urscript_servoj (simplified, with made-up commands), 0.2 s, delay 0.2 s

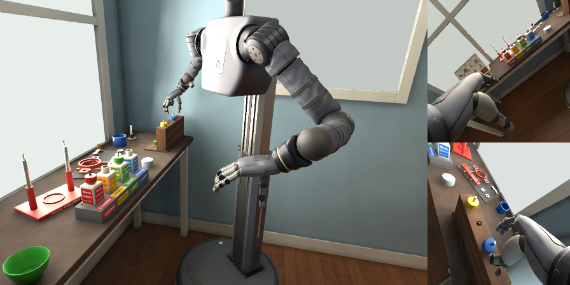R joints 72 135 -135 92 4 30 61, 35 -624 978, 0 0 -100, 100 -9 0, 57, tips 15 11 124, 23 83 125, 7 82 125, -10 40 66, -21 39 59. L joints -36 32 46 109 96 -81 -72, 291 430 1015, 18 -19 -97, -65 72 -26, 96, tips 15 12 123, 21 -106 124, 4 -106 125, -13 -107 122, -28 -104 102. Torso joints 873. Base. Camera 667 908 1362, -49 -81 -33, -86 51 4
right: servoj([1.2504, 2.3501, -2.3543, 1.6141, 0.0638, 0.5270, 1.0653])
right: rq_move(105)
right: set_thumb([0.015, 0.011, 0.124])
right: set_index([0.023, 0.083, 0.125])
right: set_middle([0.007, 0.082, 0.125])
right: set_ring([-0.010, 0.040, 0.066])
right: set_little([-0.021, 0.039, 0.059])
left: servoj([-0.6201, 0.5662, 0.8101, 1.9016, 1.6816, -1.4153, -1.2620])
left: rq_move(0)
left: set_thumb([0.015, 0.012, 0.123])
left: set_index([0.021, -0.106, 0.124])
left: set_middle([0.004, -0.106, 0.125])
left: set_ring([-0.013, -0.107, 0.122])
left: set_little([-0.028, -0.104, 0.102])
set_torso([0.873])
set_base([0.000, 0.000, 0.0000])

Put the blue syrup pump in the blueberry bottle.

right: servoj([1.2858, 2.3364, -2.3858, 1.5937, 0.0658, 0.5190, 1.0552])
right: rq_move(128)
right: set_thumb([0.015, 0.016, 0.124])
right: set_index([0.023, 0.078, 0.125])
right: set_middle([0.006, 0.077, 0.125])
right: set_ring([-0.010, 0.040, 0.065])
left: servoj([-0.6204, 0.5659, 0.8100, 1.9028, 1.6810, -1.4148, -1.2611])
set_base([0.000, 0.000, 0.0002])
